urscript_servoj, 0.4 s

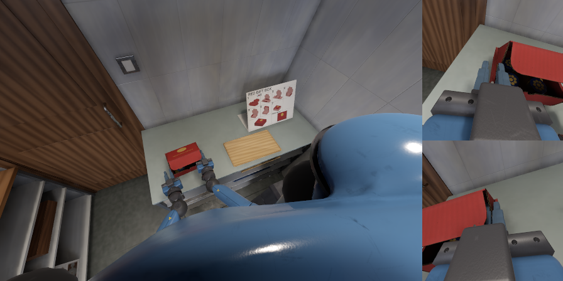R joints -29 -15 85 -111 -31 123, 501 -103 118, 99 1 -12, -1 -100 -9, 6. L joints -42 -22 98 -80 -47 95, 439 106 123, 95 11 -28, 12 -99 2, 18. Torso joints 785. Base. Camera 95 -24 897, 50 -19 -84, -35 -94 0
servoj([-0.5076, -0.2579, 1.4799, -1.9345, -0.5357, 2.1508]) # right
rq_move(238) # right
servoj([-0.7414, -0.3806, 1.7100, -1.4002, -0.8263, 1.6598]) # left
rq_move(206) # left
set_torso([0.785])
set_base([0.000, 0.000, 0.0000])

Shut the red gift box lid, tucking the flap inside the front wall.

servoj([-0.5080, -0.2570, 1.4782, -1.9355, -0.5361, 2.1529]) # right
rq_move(255) # right
servoj([-0.5311, -0.3796, 1.9418, -0.7612, -0.8635, 0.9979]) # left
rq_move(105) # left
set_base([0.000, 0.000, 0.0002])
